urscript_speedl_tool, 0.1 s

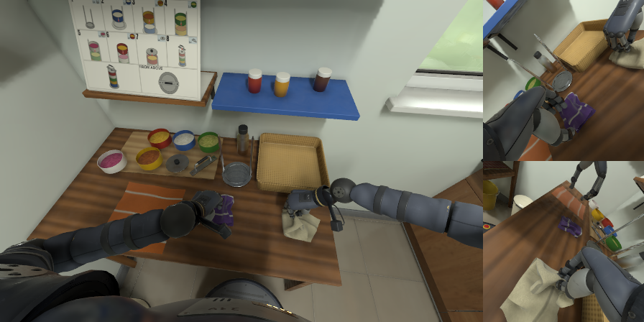R 195 683 279, 1 100 0, -98 1 21, 0, tips 14 35 125, 21 49 125, 4 50 125, -13 47 122, -28 49 109. L -89 599 246, 0 100 0, -33 0 -94, 42, tips 15 -18 125, 21 -75 126, 4 -76 126, -13 -76 122, -27 -78 110. Base. Head 8 52. Camera 751, 0 79 62, 100 0 0

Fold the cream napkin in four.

speedl(in_tool([0.000, -0.064, 0.035, 0.00, 0.00, 0.03]), a=5) # right
rq_move(255) # right
set_thumb([0.000, 0.000, 0.000]) # right
set_index([0.000, 0.000, 0.000]) # right
set_middle([0.000, 0.000, 0.000]) # right
set_ring([0.000, 0.000, 0.000]) # right
set_little([0.000, 0.000, 0.000]) # right
speedl(in_tool([0.000, 0.000, 0.000, 0.00, 0.00, 0.00]), a=5) # left
rq_move(143) # left
set_thumb([0.000, 0.000, 0.000]) # left
set_index([0.000, 0.000, 0.000]) # left
set_middle([0.000, 0.000, 0.000]) # left
set_ring([0.000, 0.000, 0.000]) # left
set_little([0.000, 0.000, 0.000]) # left
set_base([0.000, 0.000, 0.00])
set_head([0.00, 0.00])
